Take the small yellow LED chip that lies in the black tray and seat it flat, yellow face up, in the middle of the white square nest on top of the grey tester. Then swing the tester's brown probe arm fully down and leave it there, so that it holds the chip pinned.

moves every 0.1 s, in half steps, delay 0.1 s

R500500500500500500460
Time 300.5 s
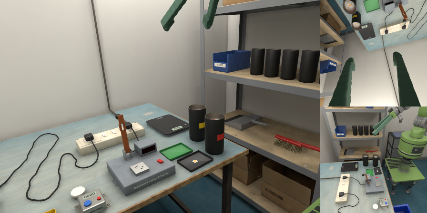C519 R521498455469568566408497460140e618387366

R499508498496504505460
R499520496489510512460
R497536492482516519500
R498548489474522527460
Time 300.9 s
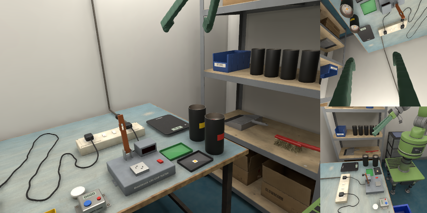C519 R520502454468571563406487467131e617387367

R497556488472528530460
R497556488469530530460
R496558486468528528460
R497558488469530525460
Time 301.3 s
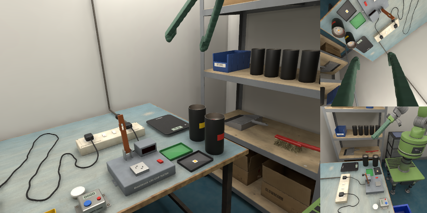C519 R520514451464576554408461494100e613388371

R497560488469530525460
R494562487468532524460
R498562487468532521460
R497562488468532521460
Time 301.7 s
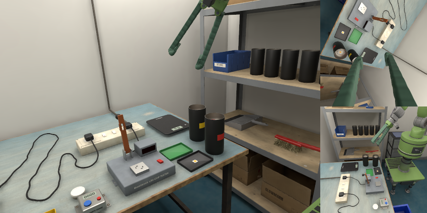C519 R519528449462582544419448527073e607391376

R497564488468534521460
R498564489469534518460
R497566488468534516461
R498566487468536516500
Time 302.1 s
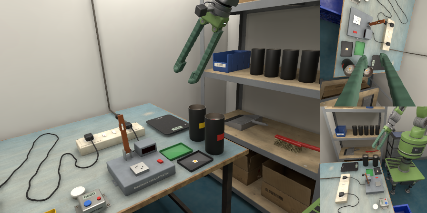C519 R518542446460585533438448559037e600395384

R497566488468536516500
R497568488468536514500
R500570488467536512500
R498568487466538510500
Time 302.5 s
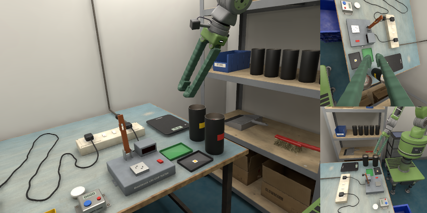C519 R517555444459588525460458582016e594400390

R497568488468538509500
R498570489469538508500
R498574489469538508500
R497574488468540507500
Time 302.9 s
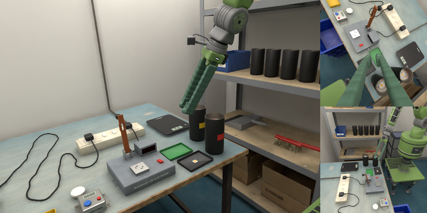C519 R517571441459590515489479597016e586409400

R496564491473536506500
R499552491479528504500
R499532496487516502500
R499512498496506501500
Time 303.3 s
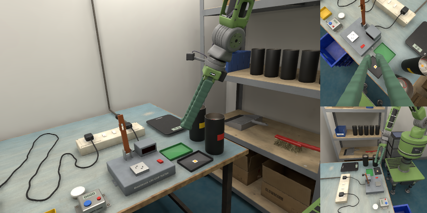C519 R516584439459591508514498599016e578420409

hold
hold
R503502501500500500500
R506514501
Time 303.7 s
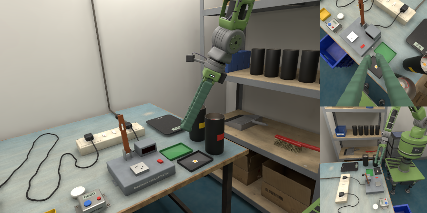C519 R516585439459591508515498599016e578420409

R508530502500502500500
R509544503
R512556504500502500500
R515566505
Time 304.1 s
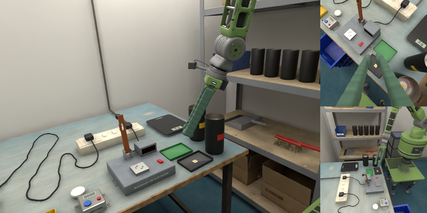C519 R519594439459591508516498599016e575427413

R515574505500504500500
R512570504
R508560502
R504548499501502502500
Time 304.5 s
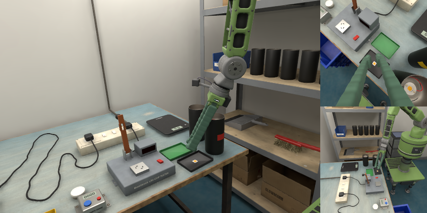C519 R521609440459591509518499598016e570439420

R503538501
R500526500502502499500
R500516500
hold
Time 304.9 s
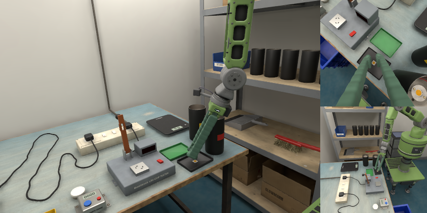C519 R522615440459591510519498598016e568445421

hold
hold
hold
R499514503500498500500
R498526504
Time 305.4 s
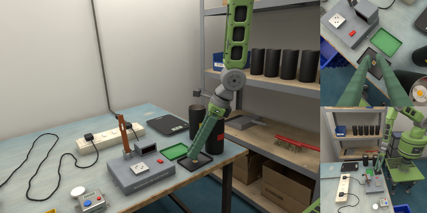C519 R521616440459591510519498598016e567446422

R498524504
R498514501
R500508500
R500506500
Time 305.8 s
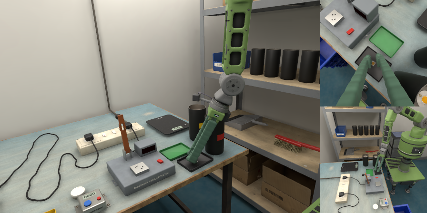C519 R521620441459591509518498598016e566450423

R500506500
R500508500
hold
hold
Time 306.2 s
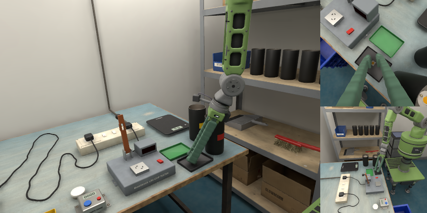C519 R521620441459591509518498598016e566450423

hold
hold
R500500500
R500496500
R501494502
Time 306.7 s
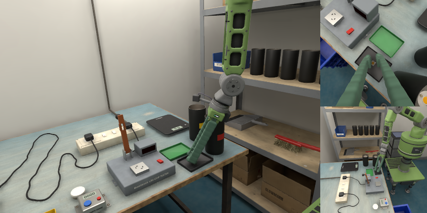C519 R521620441459591509518498598016e566449423

R503496501
R503502501
R500506500
R500506500
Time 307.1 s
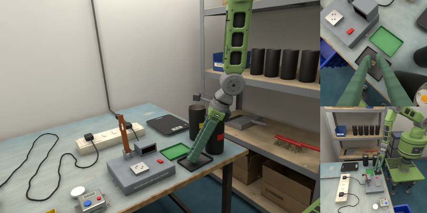C519 R522620441459591510518498598016e567450423

R500506500
hold
R501504497
hold
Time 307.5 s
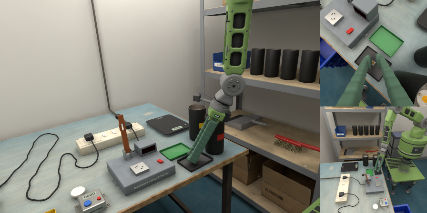C519 R521620441459591509518498598016e567450423

R499504496500498500500
hold
hold
R501504497
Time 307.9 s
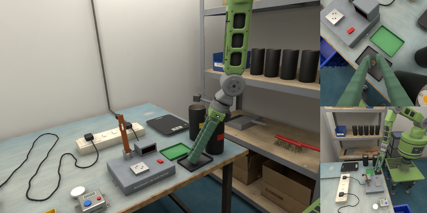C519 R521620440459591509518498598016e566450423

hold
hold
hold
hold
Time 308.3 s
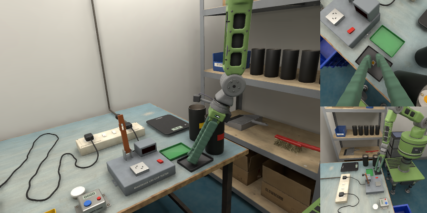C519 R521620440459591509518498598016e566450423

hold
R499504498500500500484
hold
hold
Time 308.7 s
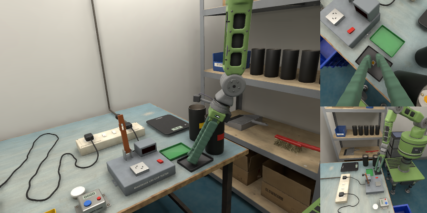C519 R521620440459591509518498598016e566450423

hold
R500502500
hold
hold
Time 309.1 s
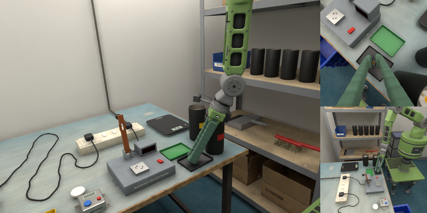C519 R521620440459591509518498598002e566450423

R500502500
hold
hold
hold
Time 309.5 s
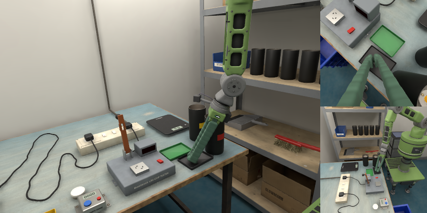C519 R521620440459591509518498598000e566450423

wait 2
R500500500497500499500
R500498500
R500498500498500501500
hold
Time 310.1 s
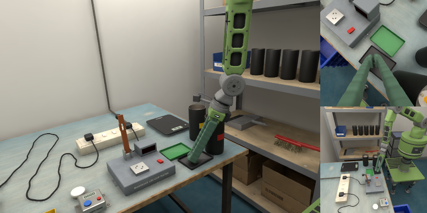C519 R521620440459591508518499598000e567450423

hold
hold
R500498500500500500510
hold
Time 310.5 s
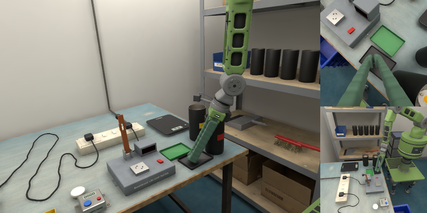C519 R522620440459591508518500598000e567450423

hold
R502502499
R504500499500500500505
hold
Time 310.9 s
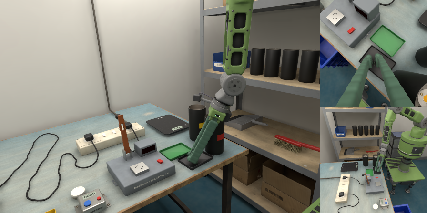C519 R522620440459591508518500598015e567450423

R503500501500500500492
hold
hold
hold
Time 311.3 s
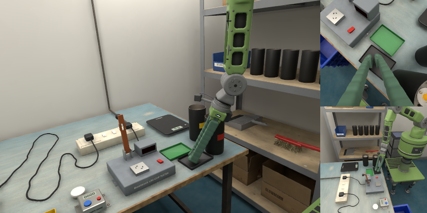C519 R522620440459591508518500598006e567449424

hold
hold
R500500500500500500494
hold
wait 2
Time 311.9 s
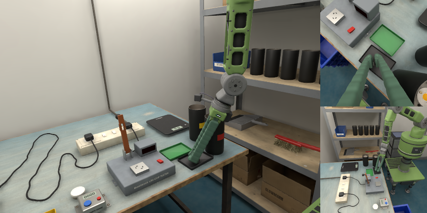C519 R522620440459591508518500598006e567449424

hold
hold
hold
hold
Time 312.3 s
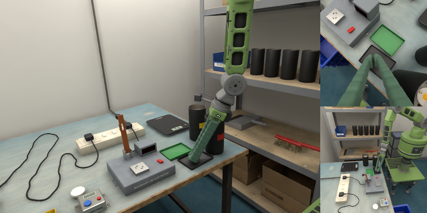C519 R522620440459591508518500598000e567449424

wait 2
R499492498498502501500
R497482499498506501500
R494472499498510501500
R488462496499514503500
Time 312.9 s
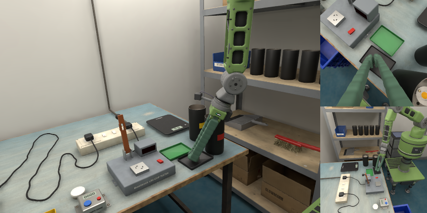C519 R522617440458590508521501598000e568446422

R476450492498520504500
R464444485496524505500
R446446480496526505500
R434454476496528508500
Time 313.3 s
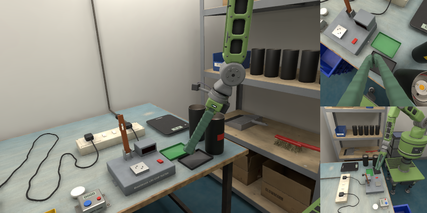C519 R516606438457589513536503593000e566437412

R426462472496530508500
R422468472496530508500
R419476472496530508500
R418484470496530508500
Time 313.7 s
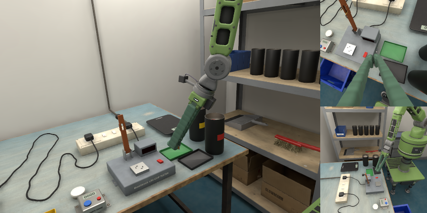C519 R499598431456588520556509582000e559434399

R418490470497530509500
R419496472498530508500
R423504474497530507500
R430508474497526507500
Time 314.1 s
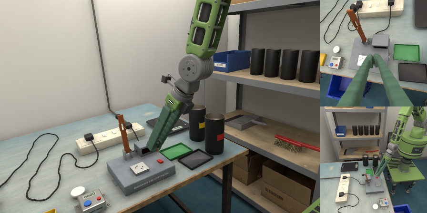C519 R481597425457586528573514567000e551438387

R444512480497522507500
R458516487496518505500
R476518492498514504500
R487514494499508503500
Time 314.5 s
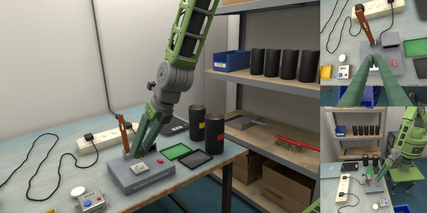C519 R470600421459585532582518555000e546444382

hold
R498502501
hold
hold
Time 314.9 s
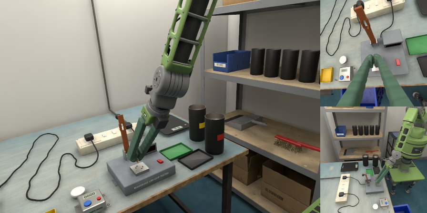C519 R469601420459585533583519553000e546445381

R498510497500504500500
R497520495500506500500
R496522498500504500500
R497516499
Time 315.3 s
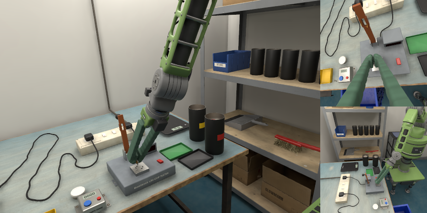C519 R469604420460585534584519551000e544447381

R500510500
R500508500
R500506500
hold
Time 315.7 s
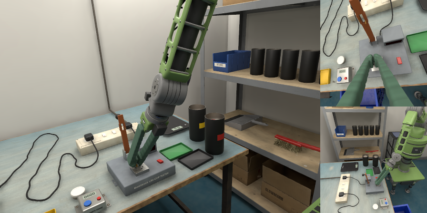C519 R468607420460585534584519550000e543450381

hold
R500500500500500500510
R500500500500500500507
hold
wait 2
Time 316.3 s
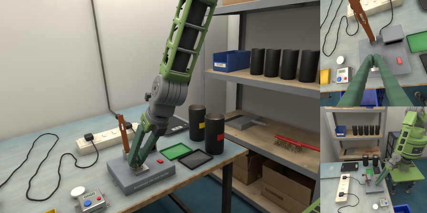C519 R468607420460585534584519550000e543450381

hold
hold
R501500502
R505498504
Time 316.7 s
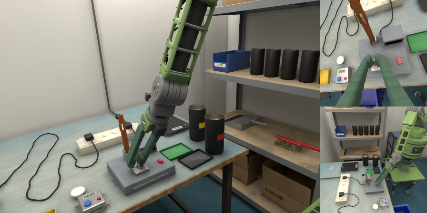C519 R468607420460585534584519550013e543450381

R508498504
R507498503
R507498503
R507498503
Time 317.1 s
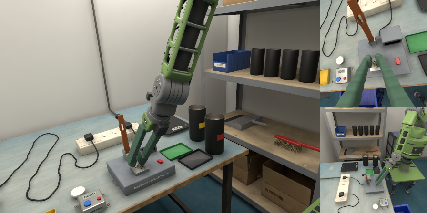C519 R470606420460585534584519551013e544449382

R504498502
hold
hold
R501490502502500499527
